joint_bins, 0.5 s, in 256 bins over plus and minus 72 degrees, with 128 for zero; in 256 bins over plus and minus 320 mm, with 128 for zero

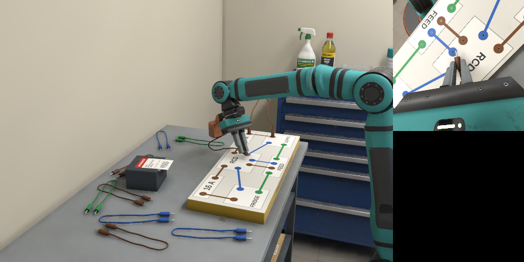R joints 41 7 98 9 103 18, 505 -339 71, -25 43 -87, 86 51 0, 12. Base. Camera 721 1123 703, -3 -93 -35, -100 4 -1

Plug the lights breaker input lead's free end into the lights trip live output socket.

126 117 123 118 107 160 0 128 128 128
